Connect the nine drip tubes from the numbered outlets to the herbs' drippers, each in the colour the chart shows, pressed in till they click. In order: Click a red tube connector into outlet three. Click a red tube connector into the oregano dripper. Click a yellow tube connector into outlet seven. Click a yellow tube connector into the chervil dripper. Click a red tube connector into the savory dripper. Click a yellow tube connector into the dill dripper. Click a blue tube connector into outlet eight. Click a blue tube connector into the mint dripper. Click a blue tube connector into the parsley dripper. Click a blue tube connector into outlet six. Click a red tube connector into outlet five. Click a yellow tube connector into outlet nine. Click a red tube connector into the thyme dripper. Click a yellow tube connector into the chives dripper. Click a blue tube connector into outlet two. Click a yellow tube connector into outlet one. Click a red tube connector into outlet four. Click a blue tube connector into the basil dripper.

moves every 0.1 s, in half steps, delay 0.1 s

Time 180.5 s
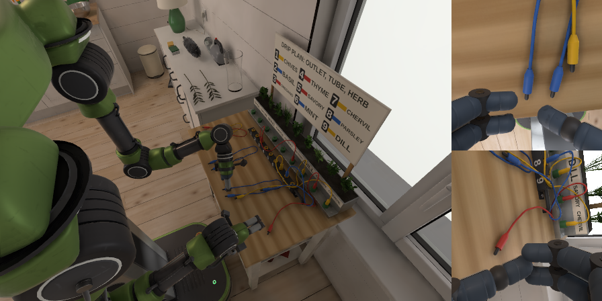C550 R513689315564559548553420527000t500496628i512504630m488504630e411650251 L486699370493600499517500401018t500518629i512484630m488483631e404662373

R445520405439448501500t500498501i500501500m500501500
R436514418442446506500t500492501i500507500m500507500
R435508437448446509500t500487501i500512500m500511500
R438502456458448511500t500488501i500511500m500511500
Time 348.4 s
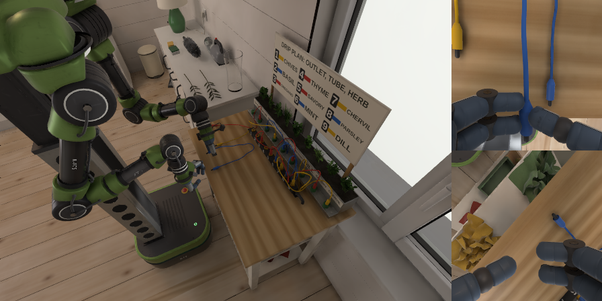C550 R459693374532587537520455587018t500482629i512517630m488517630e369645327 L471691409512599497532493406004t500510626i512489629m488489630e380661452

L607442565515522465500
R500500500 L621464574518520470500
L626474576519518476500
L624478577519518476500
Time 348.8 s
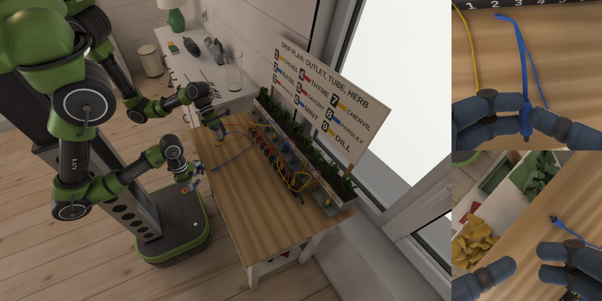C550 R459693374532587537520455587018t500482629i512517630m488517630e369645327 L487679419535594500517494402004t500510626i512489629m488489630e387661452

L614482571516518471500
L603486566513516461500
L586494556509510443500
L573502548507504428500
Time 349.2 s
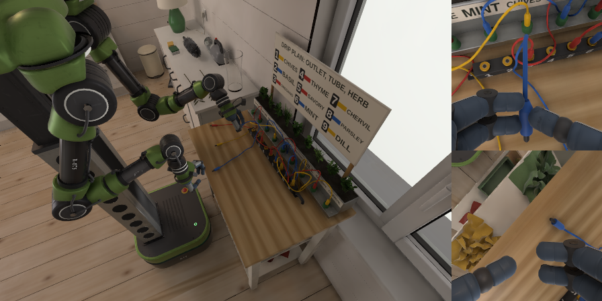C550 R459693374532587537520455587018t500482629i512517630m488517630e369645327 L510675432553585505505502400004t500510626i512489629m488489630e399658453

L565522542512500419500
L559536539517496416500
L544546527513500423500
L524550519507506428500
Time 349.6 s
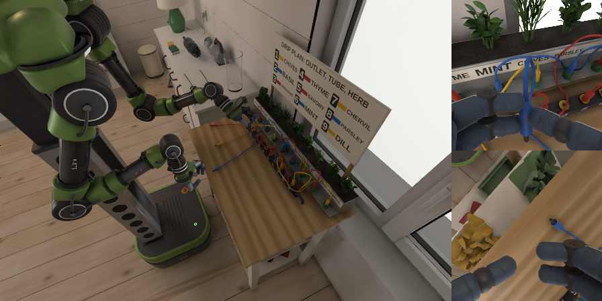C550 R459693374532587537520455587018t500482629i512517630m488517630e369645327 L522677438581558508505506400004t500510626i512489629m488489630e391660454

L510550511504506435500
L502548508504498439500
L500546504509490448500
L500550504510488463500
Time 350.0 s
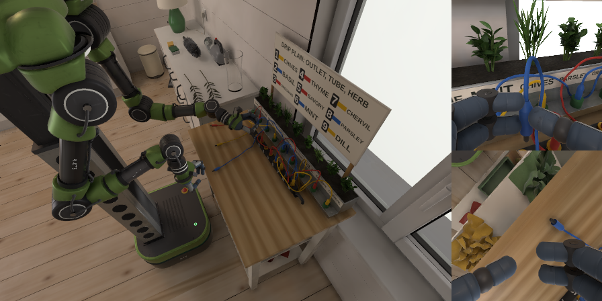C550 R459693374532587537520455587018t500482629i512517630m488517630e369645327 L526686441598518507506507400004t500510626i512489629m488489630e385661454

L504548503508490477500
L503534501
L500516500
hold
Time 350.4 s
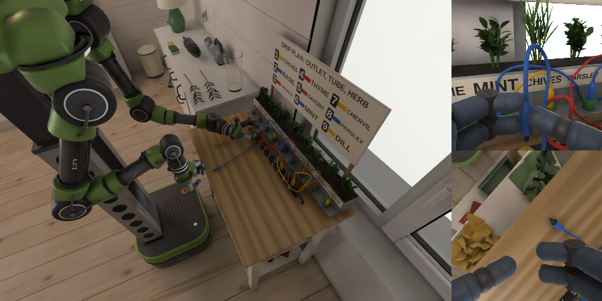C550 R459693374532587537520455587018t500482629i512517630m488517630e369645327 L527693441599505513513510401004t500510626i512489629m488489630e387661454

hold
hold
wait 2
L496506500502500499500
L493512499
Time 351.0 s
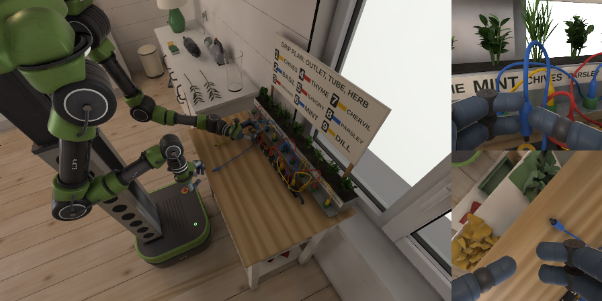C550 R459693374532587537520455587018t500482629i512517630m488517630e369645327 L527693441599504513513510401004t500510626i512489629m488489630e388661454

L493514499
L497512499
L503510501
L504508500
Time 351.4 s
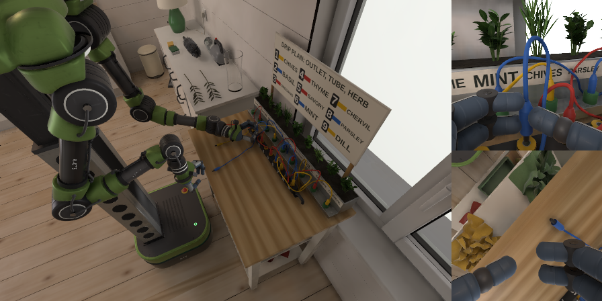C550 R459693374532587537520455587018t500482629i512517630m488517630e369645327 L526695441599504513513511401004t500510626i512489629m488489630e388661454

L503508501
L500510500
L500510500
L498510501
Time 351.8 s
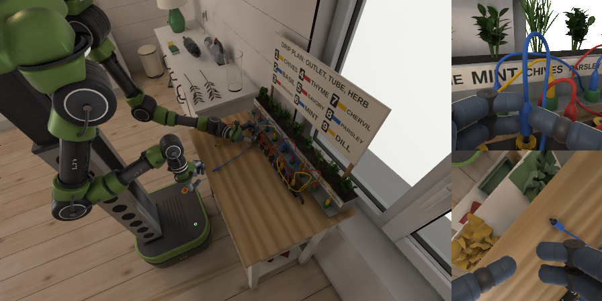C550 R459693374532587537520455587018t500482629i512517630m488517630e369645327 L527697441599504513513511401004t500510626i512489630m488489630e389660454

L498510501
hold
hold
L500502500
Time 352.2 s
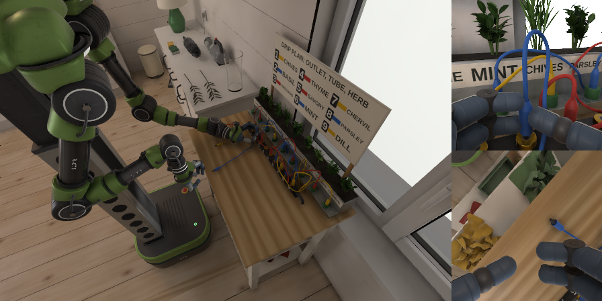C550 R459693374532587537520455587018t500482629i512517630m488517630e369645327 L527698441599504513513511401004t500510626i512489630m488489630e390660454

hold
hold
hold
L498508501
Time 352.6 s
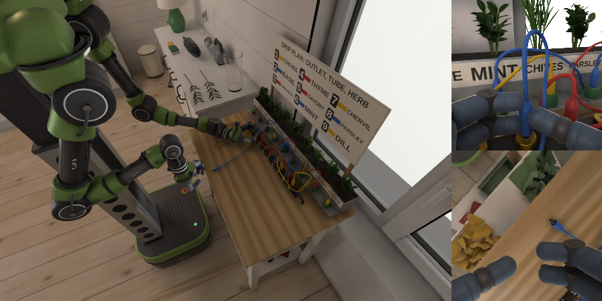C550 R459693374532587537520455587018t500482629i512517630m488517630e369645327 L527698441599504513513511401004t500510626i512489630m488489630e390660454

L498512501
L498518501
L498522501501498502500
L498524501
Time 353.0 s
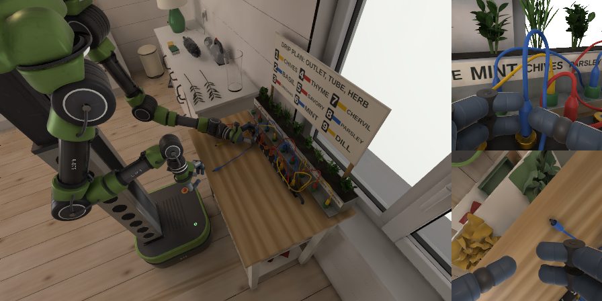C550 R459693374533587537520455587018t500482629i512517630m488517630e369645327 L527699441599503513513511401004t500510626i512489630m488489630e390660454

L496526502
L498520501
hold
hold
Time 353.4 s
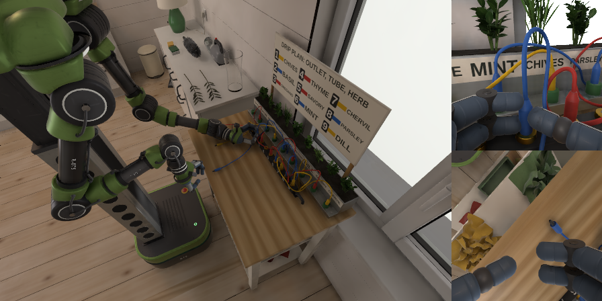C550 R459693374533587537520455587018t500482629i512517630m488517630e369645327 L527700441599503514513511402004t500510626i512489630m488489630e391660454

hold
hold
hold
hold
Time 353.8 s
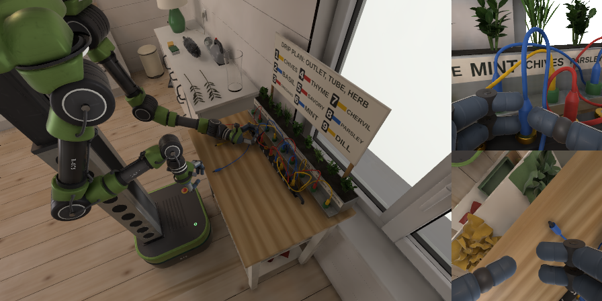C550 R459693374533587537520455587018t500482629i512517630m488517630e369645327 L527700441599503514513511402004t500509626i512489630m488489630e391660454

hold
hold
L498508501500500500500
L498500501
L498498501502498499500t500492495i500509495m500509495
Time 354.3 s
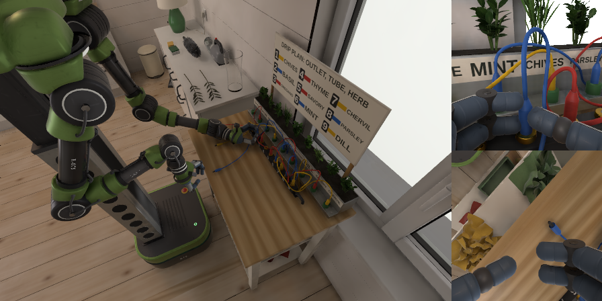C550 R459693374533587537520455587018t500482629i512517630m488517630e369645327 L527700441599503514513512402004t500509626i512489630m488489630e391660454

Lt500501501i500501499m500501499
L486498499t500508503i500495500m500495500
L473496496t500508503i500494500m500494500
L456494494t500508503i500494501m500494501
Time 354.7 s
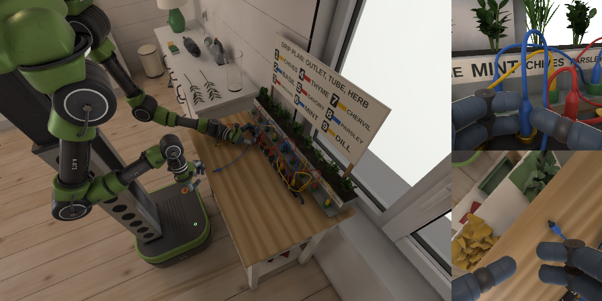C550 R459693374532587537520455587018t500482629i512517630m488517630e369645327 L526700441599503515514512402008t500512627i512487630m488488630e390660454

L446492492t500497502i500504501m500504501
L440492493t500496500i500504500m500505500
L437490493498502501500t500494500i500505500m500505500
L438484494496506505500t500494500i500505500m500505500
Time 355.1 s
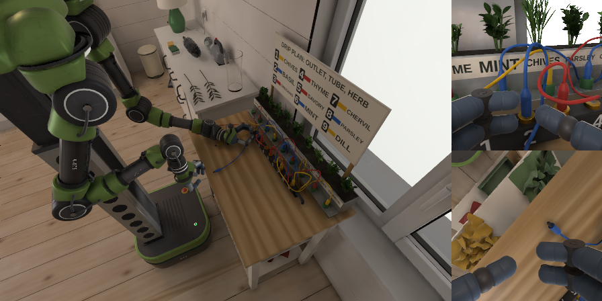C550 R459693374532587537520455587018t500482629i512517630m488517630e369645327 L518699440599503515514512402011t500515630i512486631m488487631e381661454

L440478493491510509500t500495500i500505500m500505500
L445464495485518519500t500494500i500505500m500505500
L450454495483522532500t500495500i500505500m500505500
L457444496486518546500t500497498i500502499m500502499
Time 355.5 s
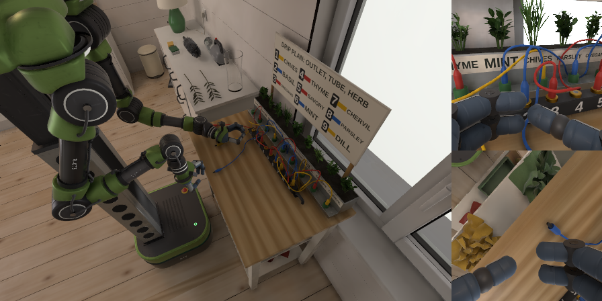C550 R459693374532587537520455587018t500482629i512517630m488517630e369645327 L508695439599509509508508401000t500509630i512492631m488492631e369662455

L464438496493512556500t500492494i500506496m500507496
L467434497501502563500t500487489i500511493m500511493
L467432497509488568500t500485489i500512493m500512493
L458444497506478571500t500491494i500508496m500508496
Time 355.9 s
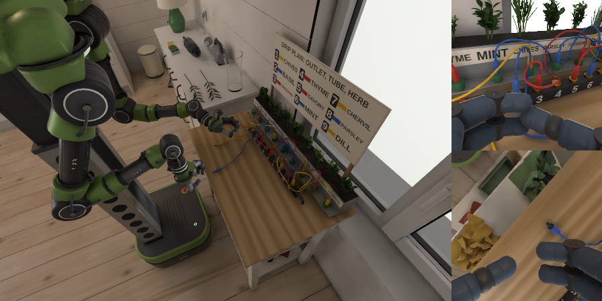C550 R459693374532587537520455587018t500482629i512517630m488517630e369645327 L501686437593537498497503400000t500503626i512496629m488497629e364661454

L444474498495474573500t500497499i500503499m500504499
L433506497485476574500t500501501i500500501m500500501
L427532495478480575500t500503502i500498502m500498501
L429544494477482576500t500503501i500497501m500498500
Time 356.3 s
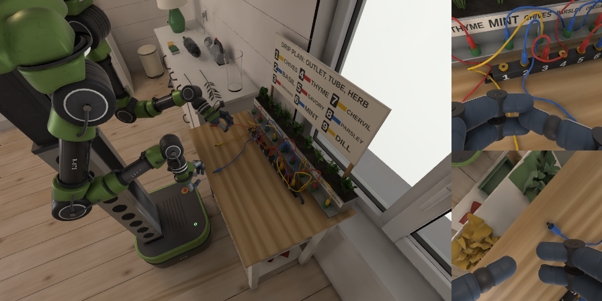C550 R459693374532587537520455587018t500482629i512517630m488517630e369645327 L492681437569572508508504400000t500503627i512497629m488497630e369662455

L435550493478482577500t500507502i500493501m500494501
L442552492479482577500t500512502i500489501m500489501
L451550492486484575500t500513501i500489501m500488501
L460548494490488566500i500492500m500491500
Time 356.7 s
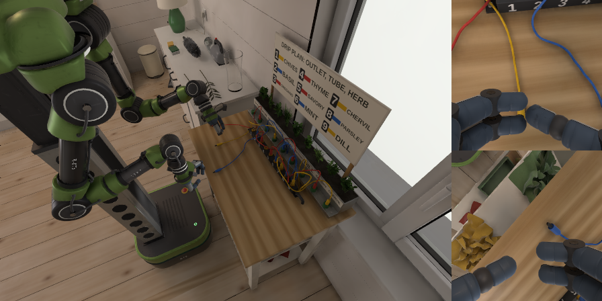C550 R459693374532587537520455587018t500482629i512517630m488517630e369645327 L479690436526597501520496402007t500512630i512488631m488489631e380662454

L476546497495492555500
L486538499497494538500t500501500i500499499m500499499
L493524499498496522500
hold
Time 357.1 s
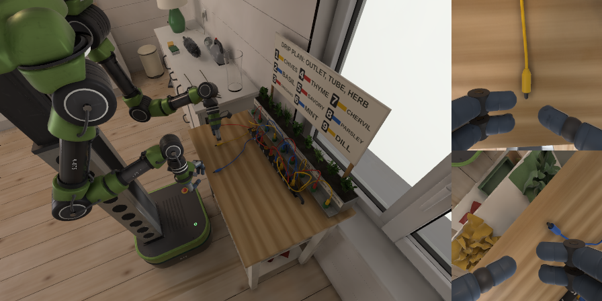C550 R459693374532587537520455587018t500482629i512517630m488517630e369645327 L474697435498600499525500403019t500519629i512483631m488483631e387661454

hold
hold
hold
hold
L506518503500496500500
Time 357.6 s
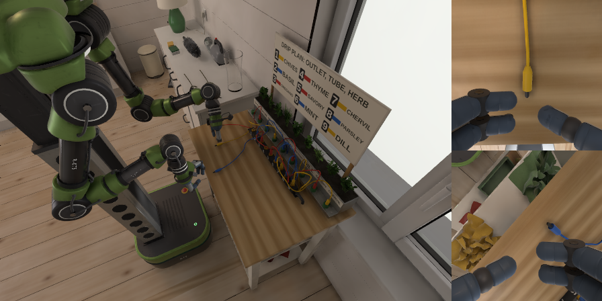C550 R459693374532587537520455587018t500482629i512517630m488517630e369645327 L474699435494600498526500403019t500518629i512483630m488483630e388661454

L514536504500490500500
L516550505500488500500
L514552504500490500500
L506548503
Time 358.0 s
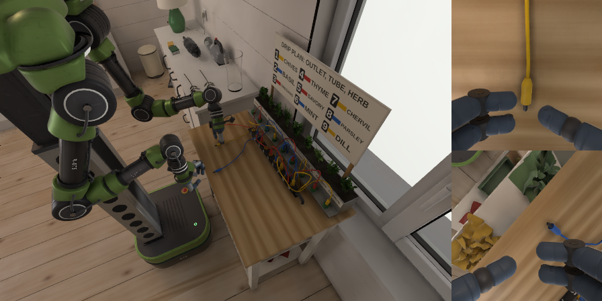C550 R459693374532587537520455587018t500482629i512517630m488517630e369645327 L476706435493600498532500405019t500518629i512483630m488483630e389660454

L502542504
L498536501
L498530501
L497520499
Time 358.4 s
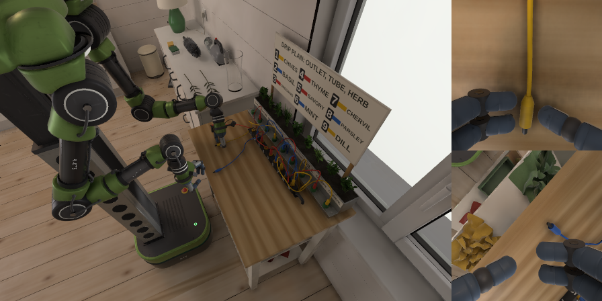C550 R459693374532587537520455587018t500482629i512517630m488517630e369645327 L477712436493600498532500405019t500518629i512483630m488483630e389660454

hold
hold
Lt500497501i500504500m500504500
hold
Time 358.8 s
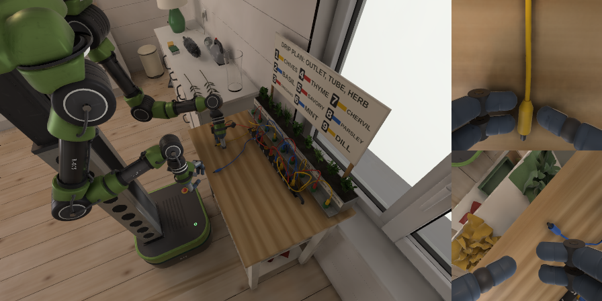C550 R459693374532587537520455587018t500482629i512517630m488517630e369645327 L477713436494600498532500405017t500517628i512483630m488483630e388660454

L496506502t500497501i500504500m500505500
Lt500497501i500504500m500505500
Lt500497501i500504500m500505500
L497506504t500501501i500504500m500499500
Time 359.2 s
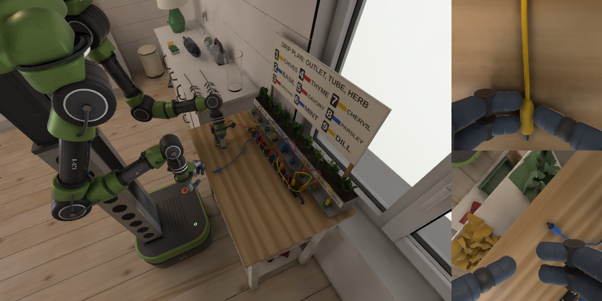C550 R459693374532587537520455587018t500482629i512517630m488517630e369645327 L477713435494600497532500405009t500514628i512488630m488489631e388660454

Lt500501501i500499500m500501500
Lt500494497i500504498m500506497
Lt500487492i500508495m500511494
Lt500483489i500513493m500514492
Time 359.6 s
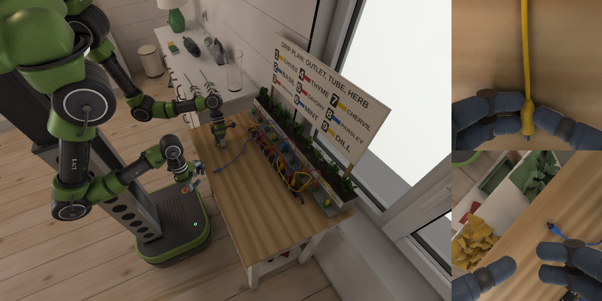C550 R459693374532587537520455587018t500482629i512517630m488517630e369645327 L477713436494600498532500405006t500513628i512490630m488490630e388660454

hold
hold
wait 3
L498496501
L498488501
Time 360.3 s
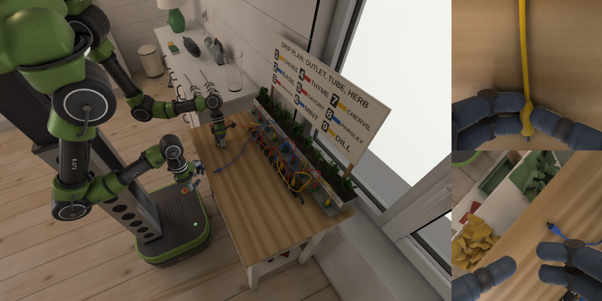C550 R459693374532587537520455587018t500482629i512517630m488517630e369645327 L477713436494600498532500405004t500511626i512490629m488490630e388660454

L497476499
L497466499
L497460499
L500460500
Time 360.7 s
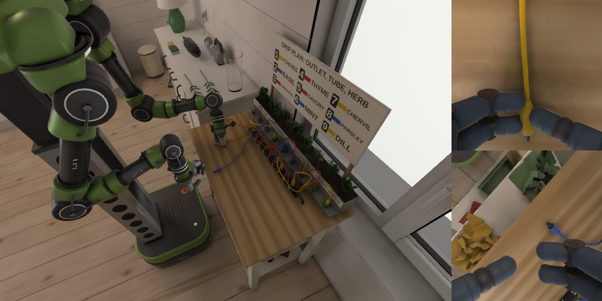C550 R459693374532587537520455587018t500482629i512517630m488517630e369645327 L477710436493600498532500405004t500511626i512490630m488490630e388660454

L500470500
hold
hold
hold
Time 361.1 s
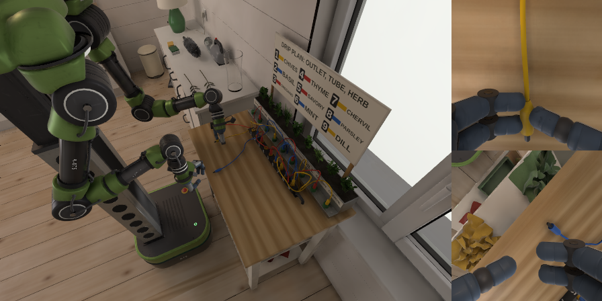C550 R459693374532587537520455587018t500482629i512517630m488517630e369645327 L477705436493600498532500405004t500511626i512490630m488490630e389660454

hold
L497470499502502495500
L497438499503506485500
L501406502505514466500
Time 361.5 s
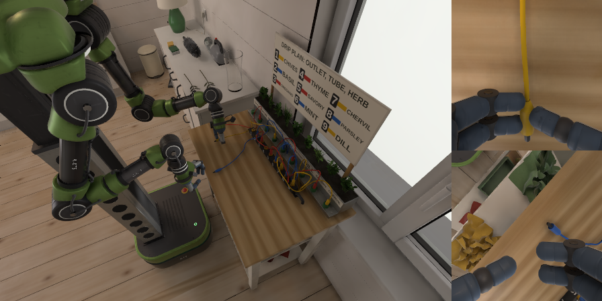C550 R459693374532587537520455587018t500482629i512517630m488517630e369645327 L477703436495600498532500405004t500511626i512490630m488490630e389660454

L510390506507524449500
L539392518510528443500
L572406530514526445500
L603430541517524455500
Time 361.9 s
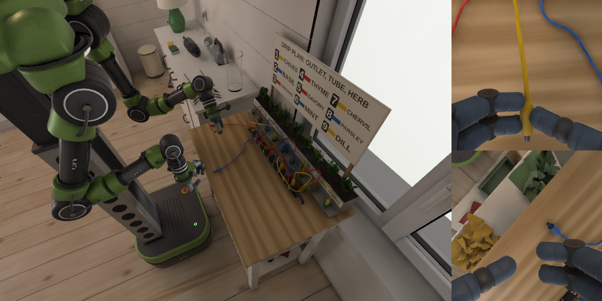C550 R459693374532587537520455587018t500482629i512517630m488517630e369645327 L481685437523597502519497402004t500511626i512490630m488490630e384661454

L618452544518524461500
L614470544514520459500
L602480539510514450500
L586490534507508435500
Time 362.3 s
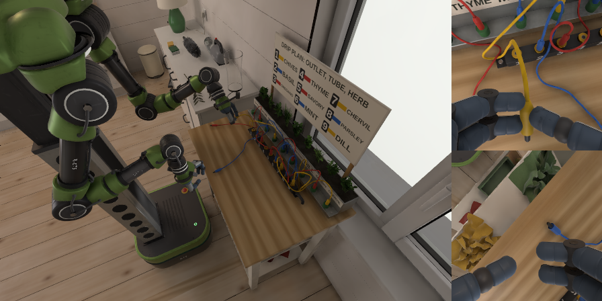C550 R459693374532587537520455587018t500482629i512517630m488517630e369645327 L501677445547588505506503400004t500511626i512490630m488490630e393660455

L574502529508504426500
L569520527512500421500
L563538525517498421500
L546548519513500423500
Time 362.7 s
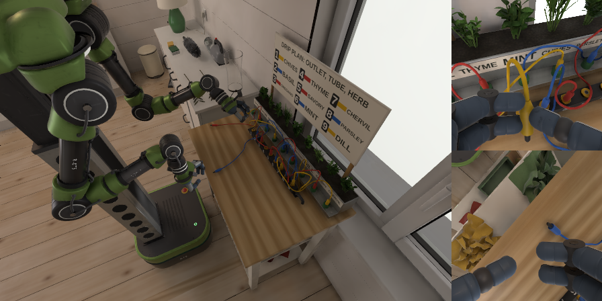C550 R459693374532587537520455587018t500482629i512517630m488517630e369645327 L516677449579561507505506400004t500511626i512490630m488490630e388660456

L525554514507504424500
L509554509506502429500
L501556506507494437500
L499556507509490452500
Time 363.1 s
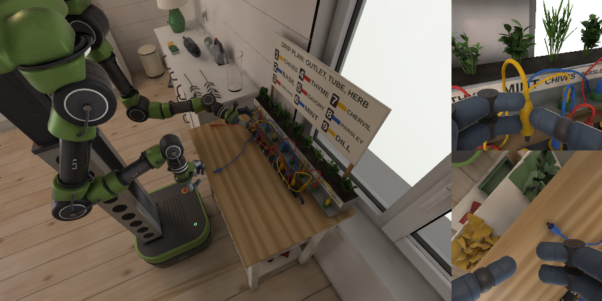C550 R459693374532587537520455587018t500482629i512517630m488517630e369645327 L522685451597523508506509401004t500511626i512490630m488490630e381661455

L500556504509490470500
L502540504506492486500
L501522502503496494500
hold
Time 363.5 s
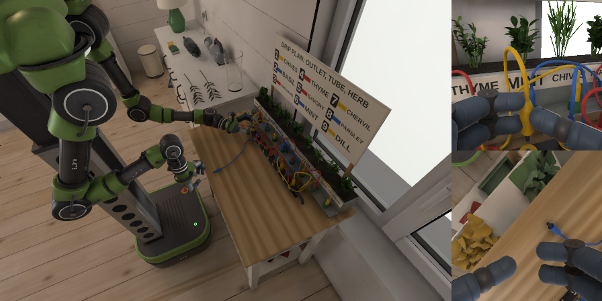C550 R459693374532587537520455587018t500482629i512517630m488517630e369645327 L522693452599505514513511402004t500511626i512490630m488490630e382661455

hold
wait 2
L495504498
L494510497499500498500
L494514497
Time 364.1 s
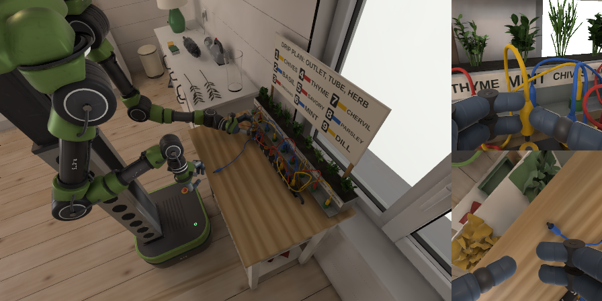C550 R459693374532587537520455587018t500482629i512517630m488517630e369645327 L522693452599505514514511402004t500510626i512490630m488490630e383661455

L498512496
L502508499
L504508500
L503508501
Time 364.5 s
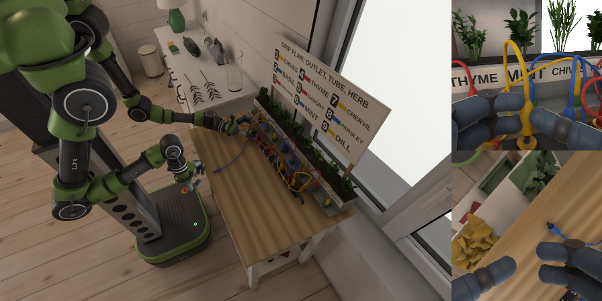C550 R459693374532587537520455587018t500482629i512517630m488517630e369645327 L522696452599504514514511402004t500510626i512490630m488490630e383661455

L501510502
L500510500
L500510500
L499510498
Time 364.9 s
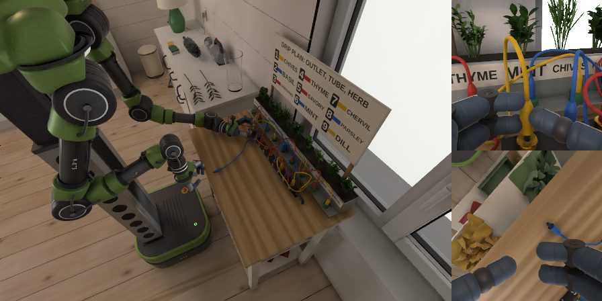C550 R459693374532587537520455587018t500482629i512517630m488517630e369645327 L522697452599504514514511402003t500510626i512490630m488490630e385661455

hold
hold
hold
L497508499
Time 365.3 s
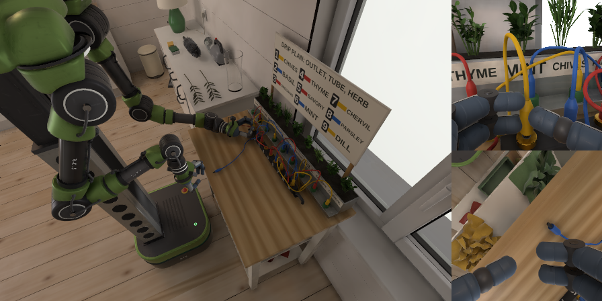C550 R459693374532587537520455587018t500482629i512517630m488517630e369645327 L522698452599504514514511402003t500510626i512490630m488490630e385661455

L497512499
L497518499
L497522499500500500500
L496524500
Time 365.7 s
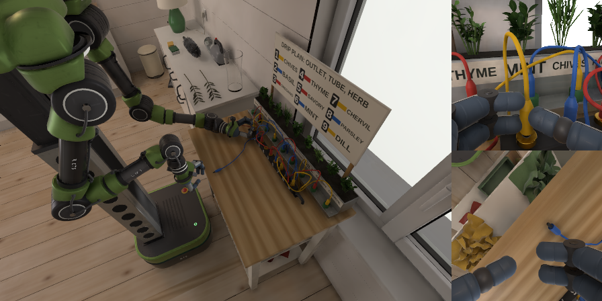C550 R459693374532587537520455587018t500482629i512517630m488517630e369645327 L522699452599503514514511402003t500510626i512490630m488490630e386661455

L496526500
L497520499t500488493
Lt500490495i500511494m500512494
Lt500493497i500509495m500510495
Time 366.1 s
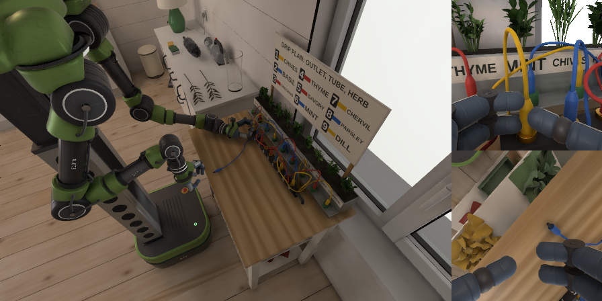C550 R459693374533587537520455587018t500482629i512517630m488517630e369645327 L522700452599503514514511402003t500509625i512489630m488490631e386661455

Lt500495498i500507496m500508496
Lt500497500i500506497m500507497
hold
Lt500496498i500508496m500507496
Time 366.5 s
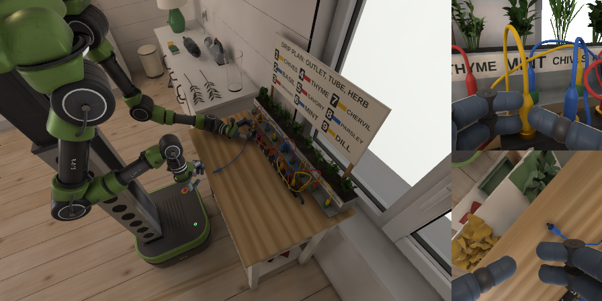C550 R459693374533587537520455587018t500482629i512517630m488517630e369645327 L521701452599503514514511402004t500510626i512489631m488490631e386661455

Lt500495498m500508496
L500508500t500495497
L497502499500500500500t500494497i500509495m500509495
L497498499t500497499i500505498m500504498
Lt500499500i500501500m500501500
Lt500502500i500498500m500499500
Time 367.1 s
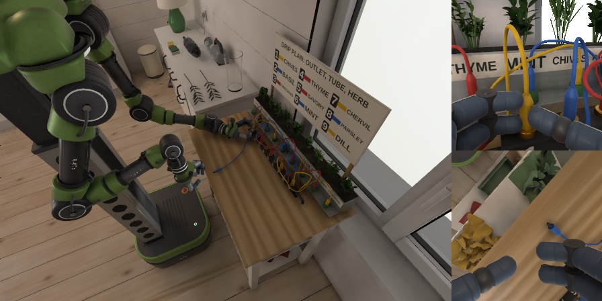C550 R459693374532587537520455587018t500482629i512517630m488517630e369645327 L521700452599503514514511402004t500510627i512488631m488490631e386661455

Lt500503500i500497500m500497500
L500500500t500504500i500496500m500496500
Lt500504500i500496499m500496499
Lm500496499
